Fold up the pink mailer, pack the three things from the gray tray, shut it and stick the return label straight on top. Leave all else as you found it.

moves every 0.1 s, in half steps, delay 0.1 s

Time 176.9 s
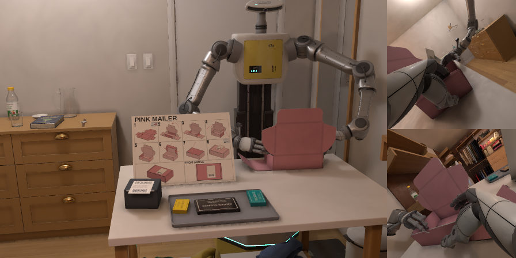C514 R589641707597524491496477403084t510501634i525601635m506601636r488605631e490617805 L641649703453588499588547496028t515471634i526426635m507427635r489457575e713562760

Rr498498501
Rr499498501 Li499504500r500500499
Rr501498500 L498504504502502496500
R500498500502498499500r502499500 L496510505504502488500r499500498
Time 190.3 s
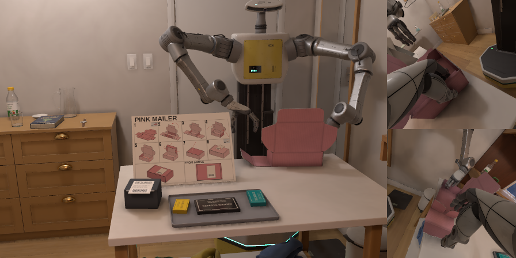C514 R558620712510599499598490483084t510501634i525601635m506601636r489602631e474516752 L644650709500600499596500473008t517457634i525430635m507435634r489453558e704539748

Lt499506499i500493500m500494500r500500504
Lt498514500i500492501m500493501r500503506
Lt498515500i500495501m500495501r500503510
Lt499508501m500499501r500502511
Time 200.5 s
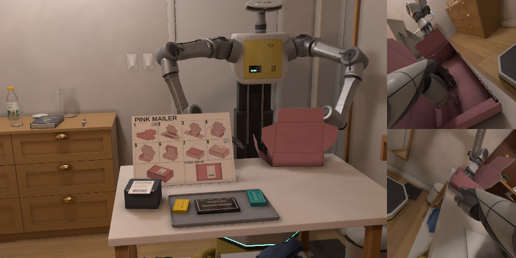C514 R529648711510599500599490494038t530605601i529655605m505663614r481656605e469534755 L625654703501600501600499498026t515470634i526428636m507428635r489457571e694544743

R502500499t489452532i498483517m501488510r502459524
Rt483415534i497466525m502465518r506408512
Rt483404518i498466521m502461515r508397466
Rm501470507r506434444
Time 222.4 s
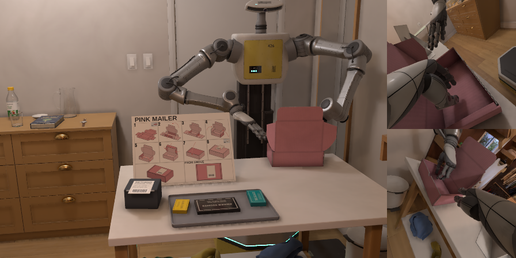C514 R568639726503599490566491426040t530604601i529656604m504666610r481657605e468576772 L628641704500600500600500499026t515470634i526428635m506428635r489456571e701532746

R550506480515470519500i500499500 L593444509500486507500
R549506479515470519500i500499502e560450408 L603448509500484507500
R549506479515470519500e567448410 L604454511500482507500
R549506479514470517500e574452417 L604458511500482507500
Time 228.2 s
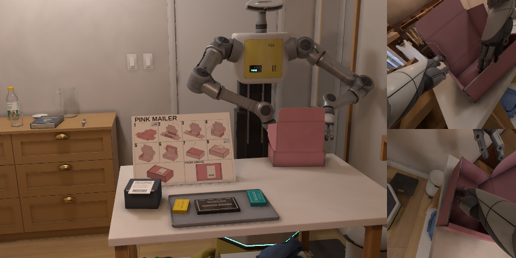C514 R595654714476597506593524474039t530605601i529655605m505666610r481653609e505564738 L651640714492597476526525593041t530396601i530343600m504334610r481343605e731587805

L543494509499516498500i503500501
L566494511499524498500i501500501
Rm500475522 L562492516500526500500i501501502
L545488520501526502500i500501502
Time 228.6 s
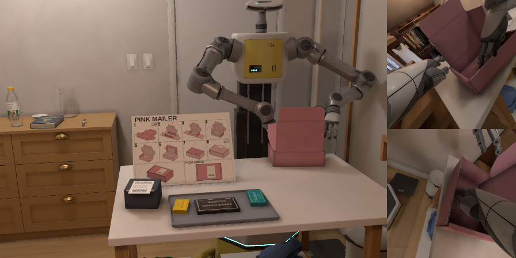C514 R595654714476597506593524474039t530605601i529655605m505666610r481653609e505564738 L660639716490597476536526590041t530396601i532343601m504334610r481343605e736581809

L524486520500526500500i499501502
L510488518500522500500i498501502
Rm501476520 L502492513500514500500i497501502
hold
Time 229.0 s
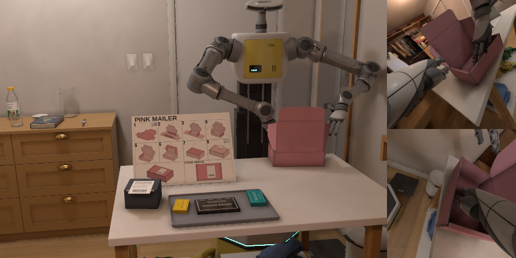C514 R595654714476597505593524474040t530605601i529655605m505666610r481653609e505564738 L664636721486597478550526583040t530396601i530344603m504334610r481343605e742569812

hold
Rm501476521 L498500501503500501500
hold
hold
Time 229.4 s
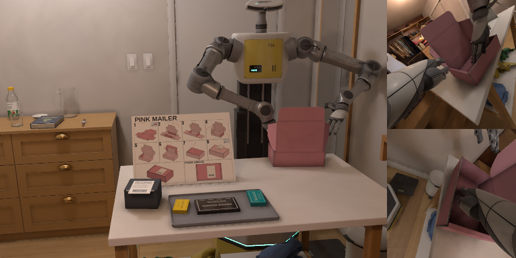C514 R595654714476597505593524474039t530605601i529655605m505666610r481653609e505564738 L664636721486597479551525582040t530396601i529345604m504334610r481343605e743567812

Rm500476520
Rm500477520
Rm500476520
L497500499
Rm501476520 L496500498
hold
Rm501475520
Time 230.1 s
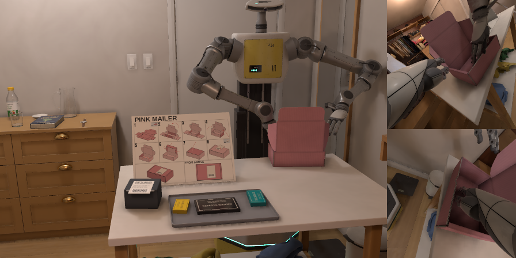C514 R595654714476597505593524474039t530605601i529655605m505666610r481653609e505564738 L664636721486597479551525582040t530396601i529345604m504334610r481343605e743567811

hold
L498496501500502500500
L501476504498508501500
L501448504497516502500
L496418501495524503500
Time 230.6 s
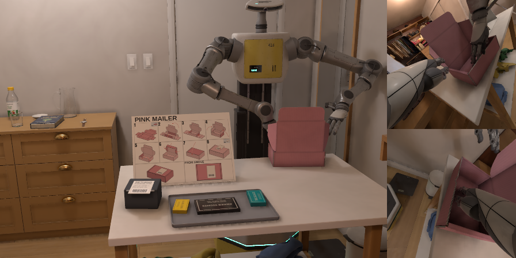C514 R595654714476597506593524474039t530605601i529655605m505665610r481653609e505564738 L665633721484597479554526580040t530396601i529345604m504334610r481343605e745561811

Rm500475521 L487402492496532505500
L475396478496534505500
Rm501475521 L463402464496532505500
Rm501475521 L453412450497528507500
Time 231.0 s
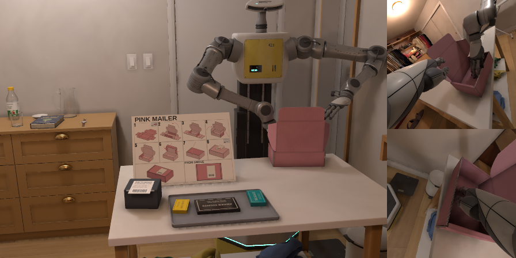C514 R595654714476597506593524474039t530605601i529655605m505666610r481653609e505564738 L661614719477595479569531565040t530396601i529345604m504334610r481344605e746539801

L447424437497526507500
L444442425498524504500
L441458417497524502500e429428386
Re532492483 L441478410497522502500
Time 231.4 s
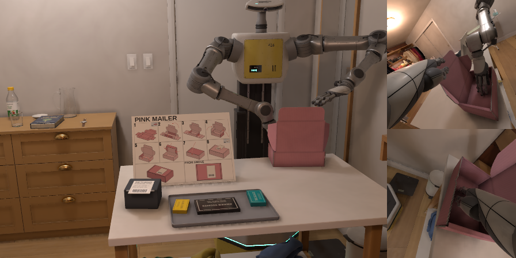C514 R595654714476597506593524474039t530605601i529655605m505666610r481653609e505564738 L652601707470594482578535553040t530396601i529345604m504334610r481344605e739524786

L443498413497518502500
Rm501475522 L458520449499512503500
L477542499499506503500
L495538542498500504500
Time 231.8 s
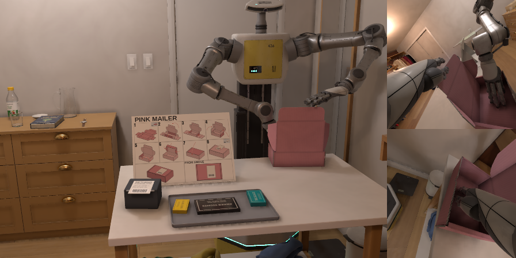C514 R595654714477597506593524474040t530605601i529655605m505666609r481653609e505564738 L641600691467593485583537541040t530396601i529345604m504334610r481343605e726519767

L502526567495498506500
Rm500475521 L502522574496500508500
Rm500476521 L500528570496500508500
L495534564495500511500m501502503
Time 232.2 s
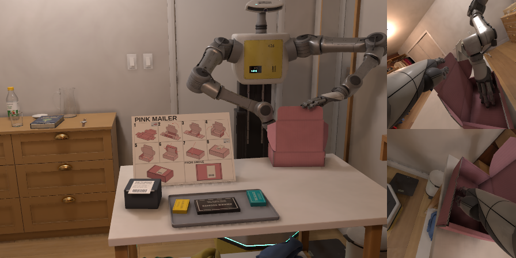C514 R595654714476597505593524474040t530605601i529655605m504666610r481653609e505564738 L640606702463591483582541540041t530396601i529345604m504333608r481344605e733530775

L496542558495500511500m501503504
Rm501476521 L497552541496500508500
Rm501476521 L498562521493500505500m501504505
L498558501489502498500m500506508
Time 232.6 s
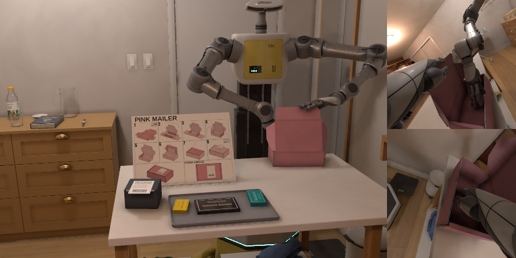C514 R595654714476597505593524474040t530605601i529655605m504666609r481653609e505564738 L639613713456587479579549538042t530396601i529345604m505329603r481343605e739546786

L501546484486502490500m498507509
Rm502476520 L505534475484502487500m497509510r500501501
L505526475484502487500m497510511
Rm501475520 L504520478482502488500
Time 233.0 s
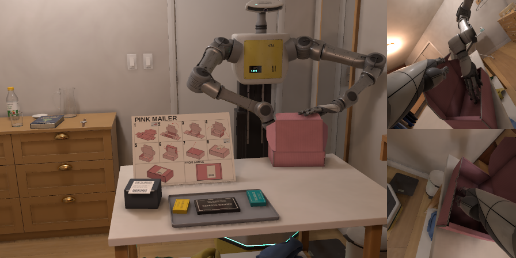C514 R595654714476597505593524474040t530605601i529655605m505666610r481653609e505564738 L640621712458585470581551530041t530396601i529346605m506331606r481344605e738556789

Rm501475521 L506518477484502487500i499499499m498511512
L506518477483502485500m498511513
L505518475483502485500m498512514
L505518475484502487500m499513514
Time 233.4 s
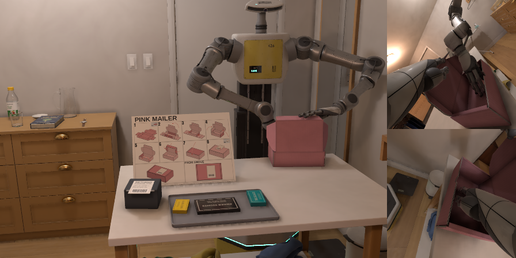C514 R595654714476597506593524474039t530605601i529655605m504666609r481653609e505564738 L642624706463582457585548519041t530396601i529346606m504330605r480343604e737562789

L506518477485500489500i499498498m500513514r501501502
Rm501474521 L506518477484500487500i499499498m501512513
L504516478484500487500r500500501
L506516477484502487500i500501500
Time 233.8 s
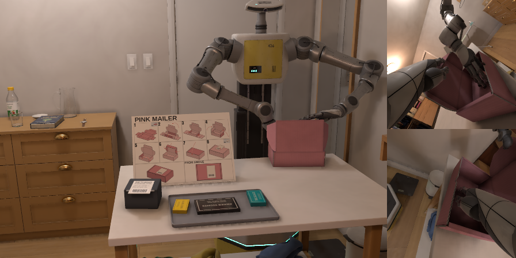C514 R595654714476597506593524474039t530605601i529655605m505666609r481653609e505564738 L642626702466579449588545512040t530396601i529344604m504335611r481344606e735566789

Rm501474522 L504514481486502490500i500500501
L501506497499498496500m501509508r500503503
L496496519514494503500r501504503
L495490535525494507500i501500500r500500499
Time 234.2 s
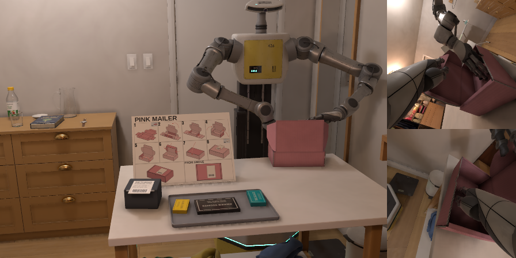C514 R595654714476597505593524474039t530605601i529655605m505666610r481653609e505564738 L643628699469576443590542507038t530396601i529344604m503338614r481344606e734569789

L493488543528494510500i501499498m501505504
L493484546530494511500m501502502
L491478550530494511500i500500499m501501501r500499499
L492466559531494513500i500501501m501499500
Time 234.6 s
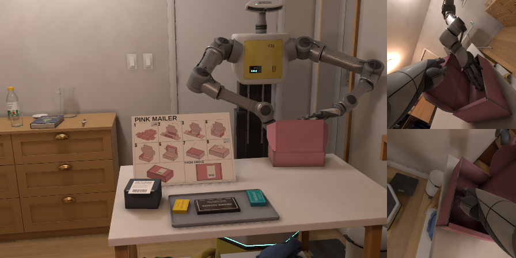C514 R595654714476597506593524474039t530605601i529655605m505666610r481653609e505564738 L642625708465582456586547519037t530396601i529344603m504342617r481344606e737563791

L491458564531496513500m501499500
Rm501474522 L492458559527496511500m501499499
L492466544521498510500m500496495
L494480526513498505500m500495494
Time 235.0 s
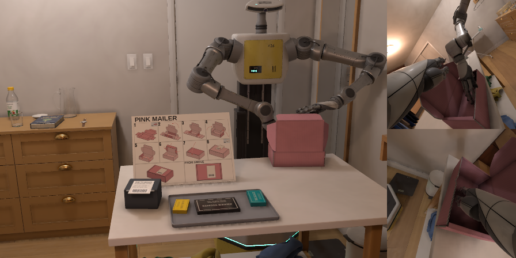C514 R595654714476597506593524474039t530605601i529655605m505666610r481653609e505564738 L641618720459586471581549532037t530396601i529345604m505340617r481344605e742555796

hold
Lm499498498
hold
R488520508 L497498499
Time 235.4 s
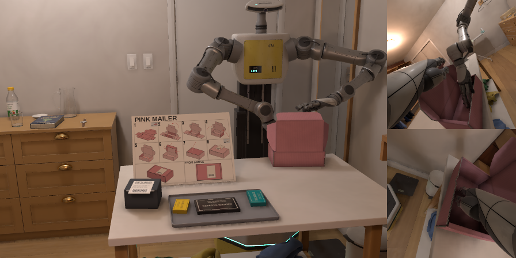C514 R595654714477597505593524474039t530605601i529655605m505666610r481653609e505564738 L640615724457587476579549536040t530396601i529345604m505335611r481344605e743552797

R487502509m501474521 L490482500500504500500
R488478511 L483462500500508500500
R490456510m502476519 L474448498500510500500
R492442510m501483512 L473444499500510500500
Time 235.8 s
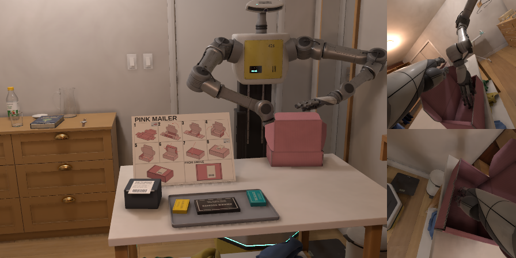C514 R594651715474596507593526474034t530605601i529655605m505656620r481653609e505562737 L639612723456587477580549534040t530396601i529345604m504335610r481344605e742548794

R496424515m500500501 L474446501500510500500
R497416524m499516488 L478452503500510500500
R486418536m499523481 L485468503
R469422543m499518483e465446505
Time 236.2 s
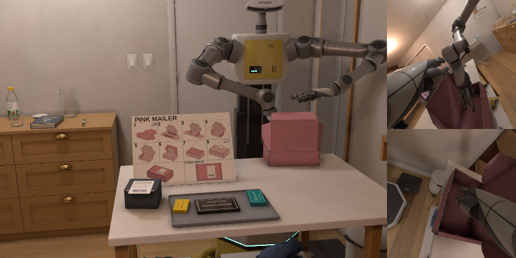C514 R593635718469595508591532474032t530604601i529655605m505652623r481653609e502550735 L633600723454587480583549527040t530396601i529345604m504335610r481344605e741536788

R447432551e445444516
R433440551
R426436534499508496500m500501499
R425428508495518489500
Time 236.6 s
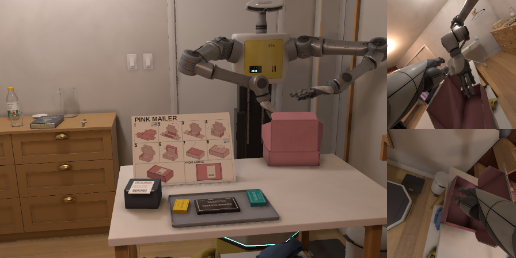C514 R584623727469595508591532474039t530604601i529655605m505665610r481653609e492541738 L633600723454587481583549527040t530396601i529345604m504335610r481344605e741535787

R429422481491526484500
R435420465492530481500
R448420449491532480500
R459422436489530481500
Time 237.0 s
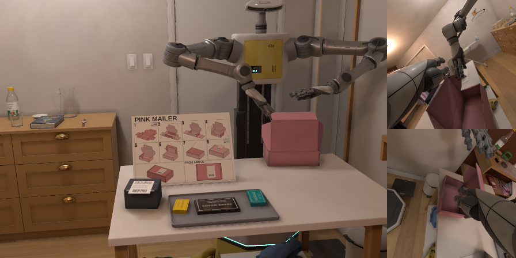C514 R571608724480598507589521458039t530605601i529655605m505666610r481653609e474532750 L633600723454587481583549527040t530396601i529345604m504335610r481344605e741535787

R475426425490528482500
R489430417491524484500
R502434414492520488500e510472490
R509438414494516492500
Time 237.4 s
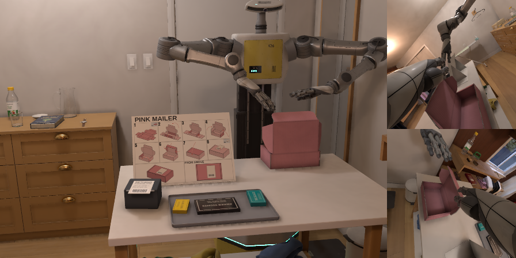C514 R566593709495600504580507441039t530605601i529655605m505665610r481653609e468526757 L633600723454587481583549527040t530396601i529345604m504335610r481344605e740535787

R513448428495510493500
R511460446497506495500
R505476472
R502488492497502499500
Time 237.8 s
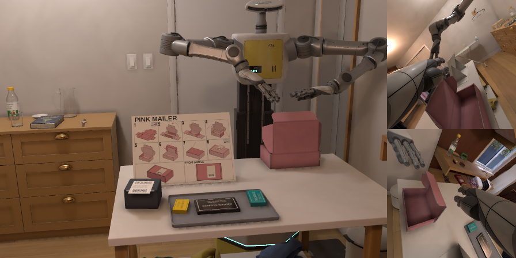C514 R568583693500600502575501434039t530605601i529655605m505665610r481653609e472522753 L633600723454587481583549527040t530396601i529345604m504335610r481344605e740535787

hold
hold
hold
R498500501
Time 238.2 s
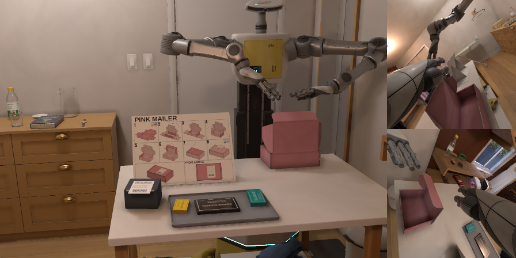C514 R569581692500600500575500434039t530605601i529655605m505665610r481653609e473521752 L633600723454587481583549527040t530396601i529345604m504335610r481344605e741535787

L499498503
hold
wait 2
Rt499498502r499504495
Rt494475521i499497502m500498501r500503496
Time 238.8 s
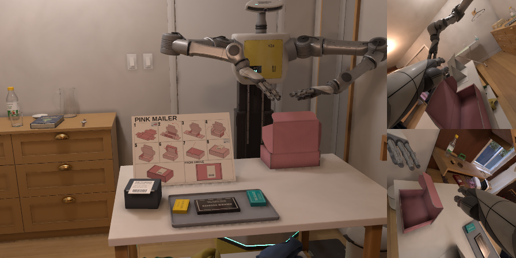C514 R569581692500600500575500434039t530604601i529655605m505665610r481653609e473521752 L633600723454587481583549527040t530396601i529345604m504335610r481344605e741535788

Rt486432536i498493505m501491504r502499499
Rt480392525i497493504m501484503r505496499
Rt482386497i497492504m501485500r506491500
Rt489419479m501488498r505491498
